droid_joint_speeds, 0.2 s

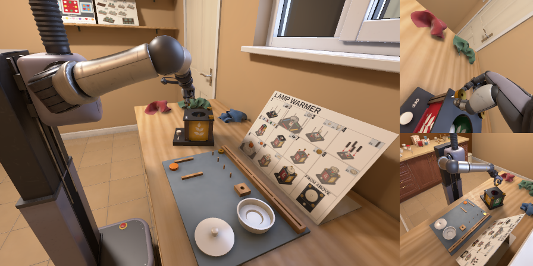R joints 110 21 69 99 -93 -42 29, 493 108 170, 4 -3 -100, 58 81 0, 10, tips 15 23 104, 15 53 105, 6 38 53, -9 37 47. Torso joints 821. Base. Camera 232 -715 458, 33 82 -47, 93 -36 2

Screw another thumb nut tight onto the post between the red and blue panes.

[-0.02, -0.01, -0.04, 0.02, -0.07, 0.04, 0.06, 1.00, 0.000, 0.000, 0.000, 0.000, 0.000, 0.000, 0.000, 0.000, 0.000, 0.000, 0.000, 0.000, 0.000, 0.000, 0.000, 0.00]
